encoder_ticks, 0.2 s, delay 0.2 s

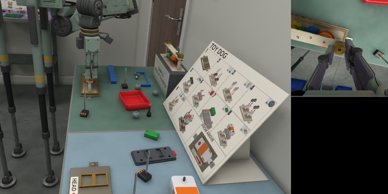R joints 22 112 82 98 67 94 -138, 357 -476 96, 0 0 -100, 26 -96 0, 24. Torso joints 543. Base. Camera 366 -1424 497, 20 86 -46, 98 -17 10
2296,3323,2981,3167,2813,3120,479,24,543,0,0,2048

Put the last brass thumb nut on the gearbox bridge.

2299,3295,2970,3171,2834,3133,677,0,543,0,0,2048
